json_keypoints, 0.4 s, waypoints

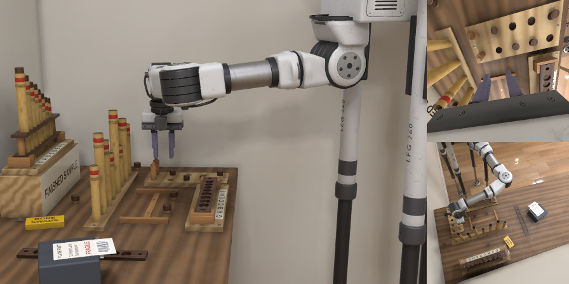R 574 -375 854, 0 -1 -100, -94 33 0, 33. Base. Camera 898 1299 1308, -26 -93 -24, -96 27 -1
{"arm": {"points": [574.7, -374.7, 973.7, 599.2, -384.1, 853.7, 549.7, -366.6, 853.7]}, "base": [0.0, 0.0, 0.000]}

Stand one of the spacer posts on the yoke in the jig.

{"arm": {"points": [593.2, -423.9, 971.4, 618.0, -433.5, 851.5, 568.5, -415.9, 851.4]}, "base": [0.2, -0.6, 0.000]}
